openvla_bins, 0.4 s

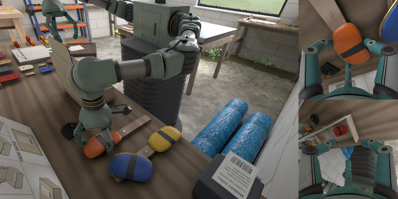R -379 -275 694, 19 92 33, 18 -37 91, 73, tips 0 -44 147, 39 22 147, -39 23 147. L -160 133 516, -6 80 59, 68 47 -57, 83, tips 0 51 147, 42 -24 147, -43 -25 147. Base. Camera 1242, 6 -80 -59

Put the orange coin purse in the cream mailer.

128 128 128 128 128 128 131 128 128 128 128 128 128 128 128 128 128 128 128 128 128 128 139 128 128 127 127 129 128 130 129 128 128 128 128
